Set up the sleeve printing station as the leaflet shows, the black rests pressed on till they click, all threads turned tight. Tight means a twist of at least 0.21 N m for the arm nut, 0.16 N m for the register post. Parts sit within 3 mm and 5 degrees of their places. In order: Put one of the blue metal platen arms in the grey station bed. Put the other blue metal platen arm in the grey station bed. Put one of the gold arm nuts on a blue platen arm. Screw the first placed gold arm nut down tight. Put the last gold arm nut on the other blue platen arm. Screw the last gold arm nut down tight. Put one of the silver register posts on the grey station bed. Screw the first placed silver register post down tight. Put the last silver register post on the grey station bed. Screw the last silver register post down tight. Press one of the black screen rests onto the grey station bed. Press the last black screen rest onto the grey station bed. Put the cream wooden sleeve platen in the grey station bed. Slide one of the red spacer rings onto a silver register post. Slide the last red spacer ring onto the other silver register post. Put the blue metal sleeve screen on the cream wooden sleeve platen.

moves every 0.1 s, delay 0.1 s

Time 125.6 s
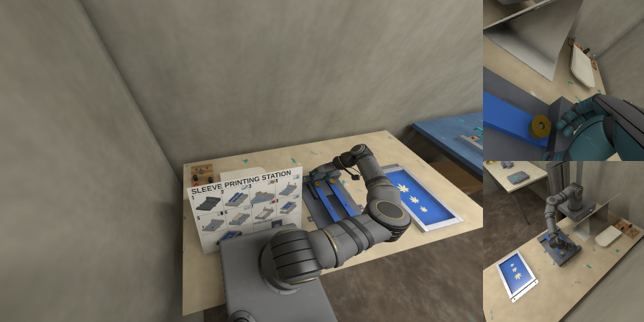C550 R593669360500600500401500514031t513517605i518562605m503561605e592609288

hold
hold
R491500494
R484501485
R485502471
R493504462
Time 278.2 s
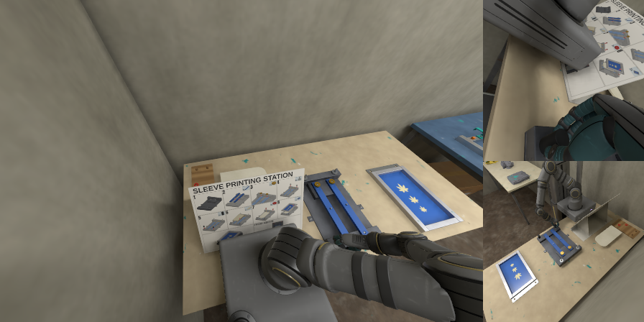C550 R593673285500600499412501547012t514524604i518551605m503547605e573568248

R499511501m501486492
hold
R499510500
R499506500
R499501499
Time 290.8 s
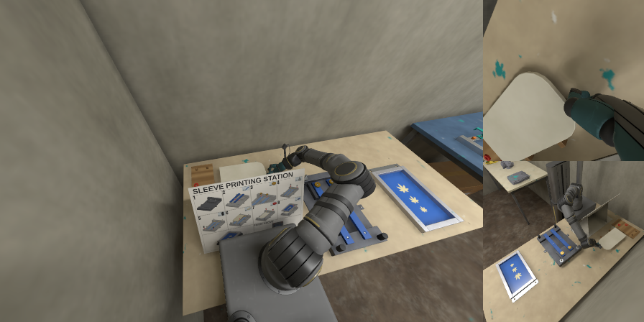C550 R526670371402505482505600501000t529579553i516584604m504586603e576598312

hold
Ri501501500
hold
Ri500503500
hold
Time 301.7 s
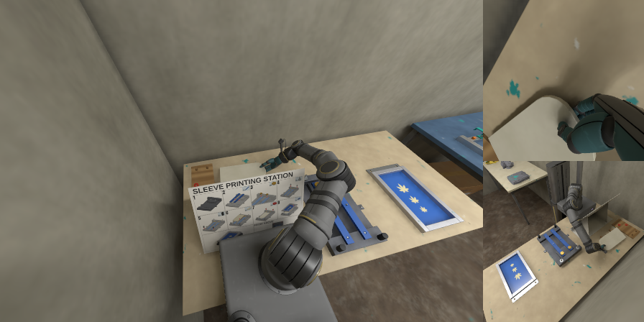C550 R523672382402506482506600501003t518554595i516572605m503568607e570605319

Rt499500499i502493501m500495499
Rt499500498i502485501m501493498
Rt499500496
Rt499503494i501488500
Rt499508491i500491499m500494498
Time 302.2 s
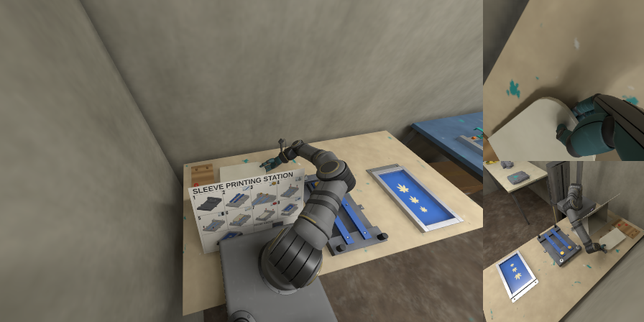C550 R523672382402506482506600501004t517550596i518567606m504566606e570605319

Rt500513489m500494498
Rt501518488
hold
hold
Rt503514489i500489499
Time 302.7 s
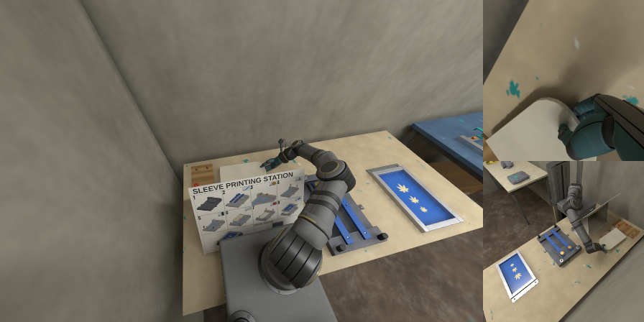C550 R523672382402506482506600501002t516552594i518569606m504567605e570605319

Rt503512490
Ri500487499
hold
hold
Rt501512490i500489499
Ri500488499
hold
Rt500512491m501493498
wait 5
Rt496485509i500511500m500513500
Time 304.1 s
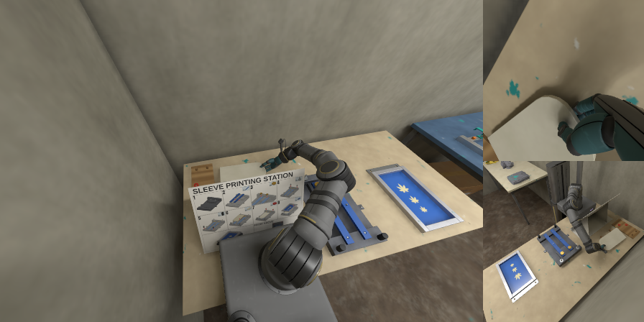C550 R523672382402506482506600501002t518554594i518570606m504567605e570605319

Rt494474511i500517498m501524498
Rt493464512i500520497m501527497
Rt498487505i500517495m500514498
Rt502506498i500501499m500506498
Rt504517495i500488502m500501499
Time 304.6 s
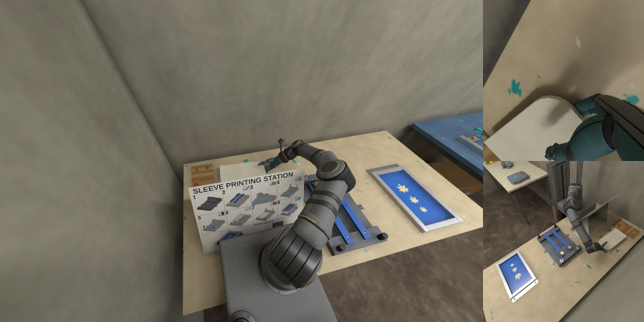C550 R523671382402505482505600501046t513530605i518592603m505585605e570605319

Ri500483503
Rt501508497i500490502
Ri500495501m500502499
Rt500502499i500497501
Ri500498501
Ri500499501m500503499
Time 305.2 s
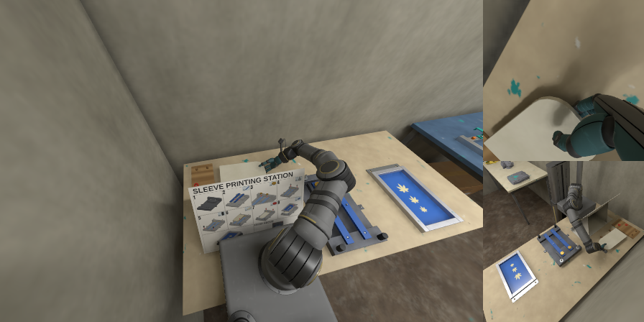C550 R523671382402506482506600501023t515544601i518577606m505582605e570605319

Ri500501501m500502499
Ri500502500m499498500
Rm498495500
Ri500501498
Ri500502497
Rm499499500
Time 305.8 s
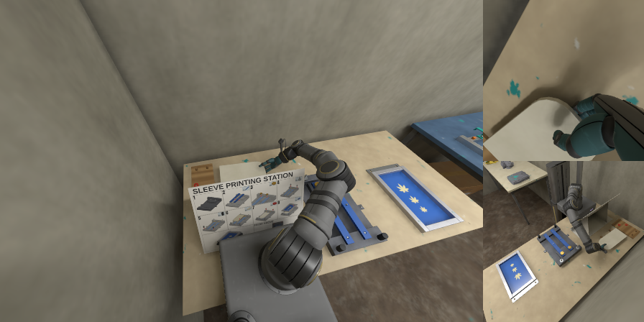C550 R523672382402506482506600501021t515544600i518579605m503577605e570605319

Ri500500499m500498500
Ri500498501m500498500
Ri500498502
hold
hold
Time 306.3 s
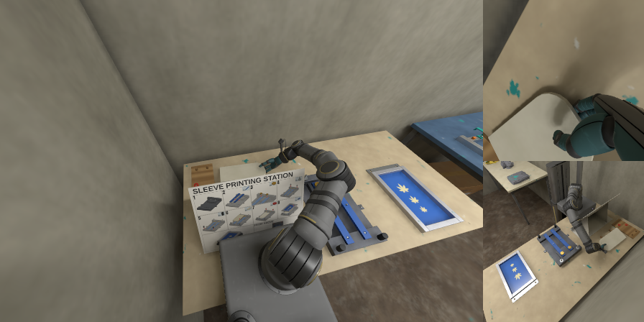C550 R523672382402506482506600501020t515544600i518579605m503575605e570605319

hold
Ri500498500
hold
Rt501505497i500499500m500498500
Rt502510493i500491500m501490501
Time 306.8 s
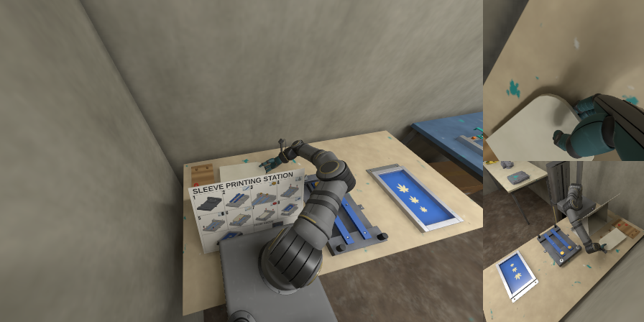C550 R523672382402506482505600501019t515544600i518578606m503575605e570605319

Ri500479499
Rm501486500
Rt500503498m501486499
Rt501507495m500486497
Rt501512492
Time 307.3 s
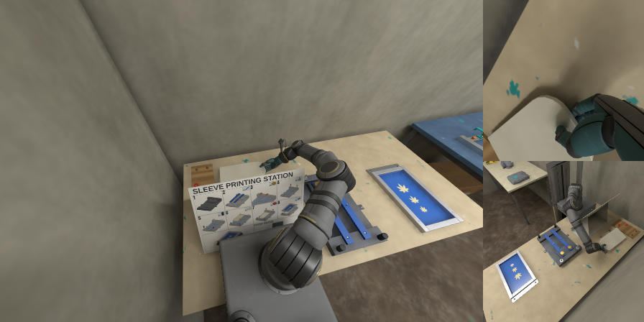C550 R523672382402506482506600501003t517549597i518566606m504563606e570605319

Rt501517488m500491496
Rt502520483m500492495
Rt502523480m500494495
Rt502523477m500493495
hold
hold
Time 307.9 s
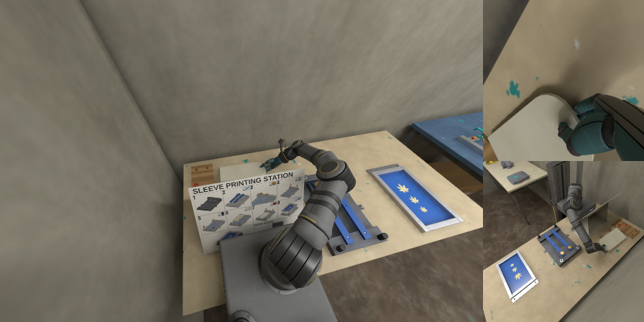C550 R523672382402506482506600501001t517555594i518571606m503567604e570605319

hold
R500497499501500501500
R501496498503500502500
R502493497505500503500
R502492497507500504500
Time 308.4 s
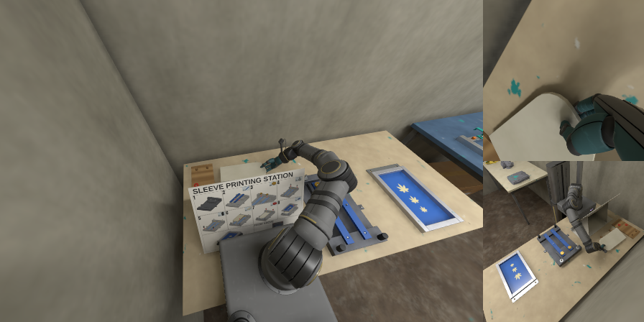C550 R524671382402506482505600504001t517556592i518572606m503569603e571604318

R502490496508500504500
R503490495509501504500
R503489495510501505500
R503490496509500505500t500498501m501496502
R502491497507500505500t501496502m502492503
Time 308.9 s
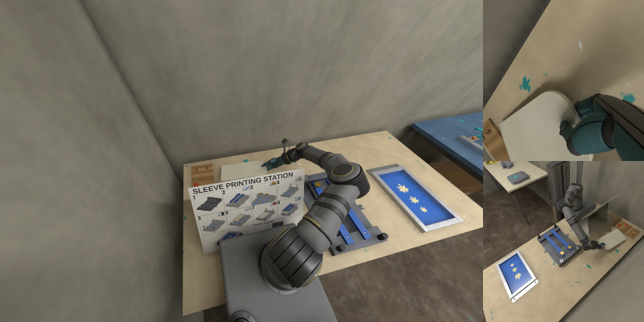C550 R525667380402503483500598519003t517555593i517574606m503568604e576601312

R502493497506500504500t501495502m502488504
R501496498t500499500m502487503
Rt499506497m501489501
Rt497513493m500494497
Rt496515491i500493499m498502495
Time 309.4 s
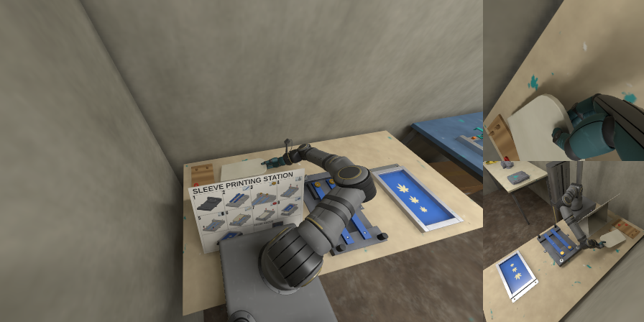C550 R525665379401501483496597524005t518545599i518565606m505560609e578601310

hold
Rt499512492i500491499m499505497
Ri500489499m500503497
Rm501501498
Rt501509494m501499499
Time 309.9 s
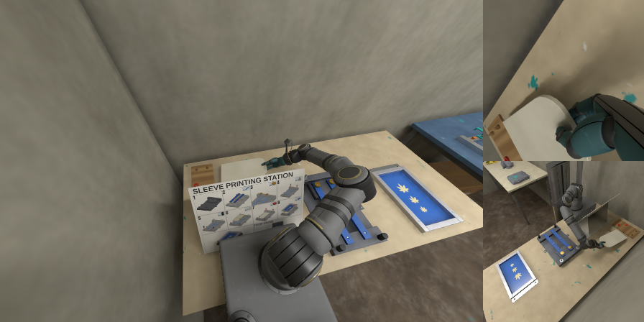C550 R525665379401501483496597524006t516549597i517568606m504567603e578601310

Rt502509494m500498501
Rm500498502
hold
Rt498499501i500496499m500499501
R500501501498500499500t498505497i500482496m500492498
R499502502495500497500t501520484i499470490m500486495
R498504503492500494500t504527475i499466488m500484495
R498504503491501493500t505528474i500469489m501488496
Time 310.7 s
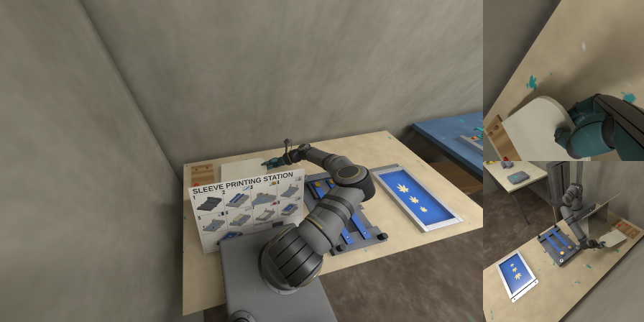C550 R525665379401502483498598521004t516547599i517564605m503562604e577600311

R499505502491501493500t504530473i499468488m501488496
R499505502491501493500t504531472i491471489m501486496
R499505502492501493500t505531471m500484495
R499504502492500494500t507530471i495470488m500486495
R500503501494500495500
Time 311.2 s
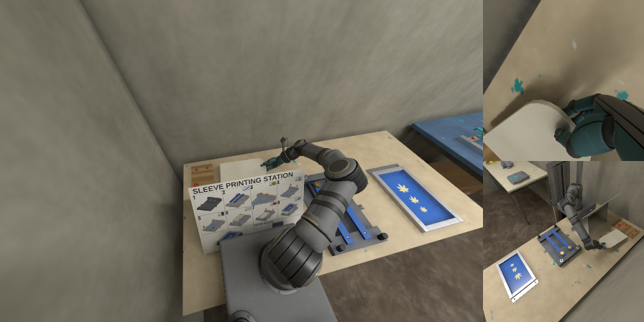C550 R525668380402511483510599507002t516547599i528560605m504563605e572598315

R500503501495500497500t509531470m499482493
R500501500497500498500
hold
hold
hold
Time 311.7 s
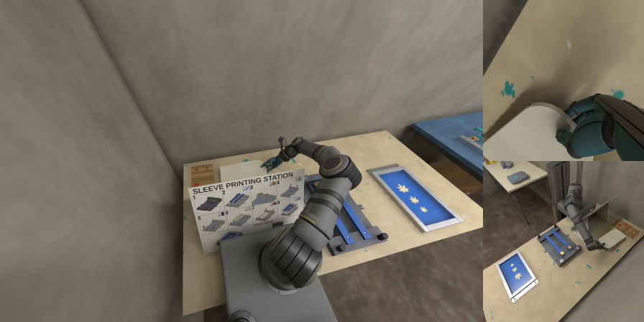C550 R525670381403515483515599500002t514547599i522561605m502563604e570598318

Rt510531469m502484495
hold
hold
R500499500500500502500
R500497500500500503500
R501495500500500505500
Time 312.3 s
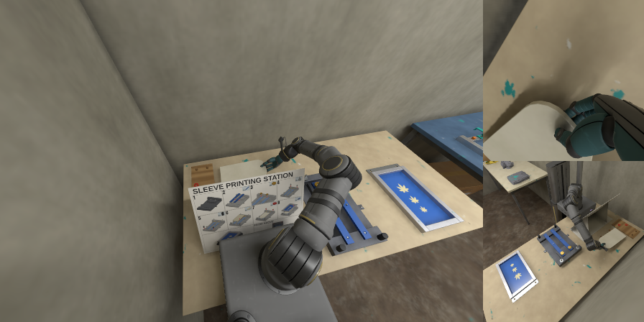C550 R525669381402514483514599500002t516547599i521562605m504562605e570598318

R501492500499500506500t508531468i496469488m500485495e506507496
R501490500499500508500
R501488500499500509500
R501487500499500510500t504530470m500488495
R502488500499500510500t495523479i505473489m500492497
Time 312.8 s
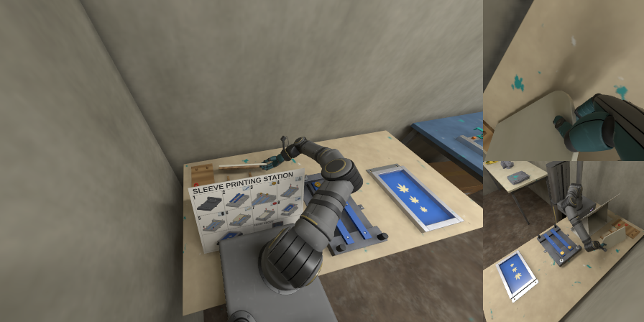C550 R525665381402504483504600500000t529557592i512556604m504551601e572600317

R501488500499500510500t490518486i504475488
R501490500499500509500t489515490m500496500
R501491500499500507500
R501493500499500505500t488514488i503479490m500497500
R500495500499500504500t488510489i501490495m500497499
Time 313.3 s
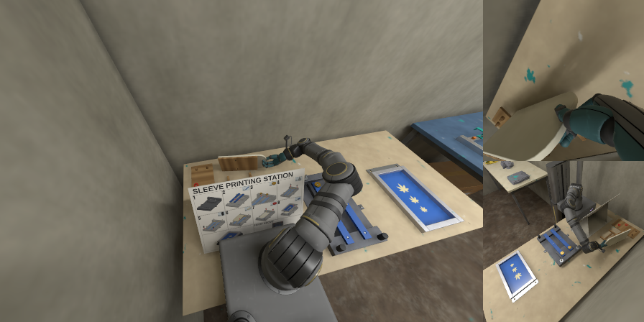C550 R526660381402491483491600498000t536567587i517536595m504544600e573604316

Rt490505494i500495499m500495498
Rt497495505
Rt499491510
Rt499495506i500498500m500498500
Rt499501499
